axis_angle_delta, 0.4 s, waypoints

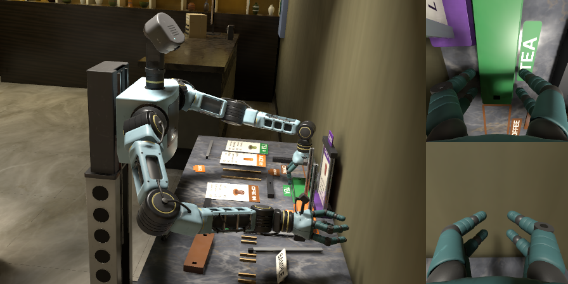R 649 -324 161, 100 -2 -3, -2 -100 1, 33, tips 18 -25 130, 19 25 131, -19 25 131, -19 -25 131. L 608 278 29, 0 -2 -100, -100 1 0, 70, tips 19 43 131, 19 -43 132, -19 -43 131, -19 43 131. Base. Camera 368 -1430 782, -7 94 -34, 99 10 5

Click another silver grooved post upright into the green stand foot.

right position: 0.0 0.0 0.0; rotation: 0.47 -0.88 0.08 0.2; gripper: 3.3; thumb: 0.0 0.0 0.0; index: 0.0 0.1 0.0; middle: 0.0 0.0 0.0; ring: 0.0 0.0 -0.1
left position: -0.1 0.1 3.1; rotation: -0.98 -0.15 0.10 0.5; gripper: 7.1; thumb: 0.0 0.0 0.0; index: 0.0 -0.1 0.0; middle: 0.0 0.0 0.0; ring: 0.0 0.1 0.0
base: 0.0 0.1 0.0
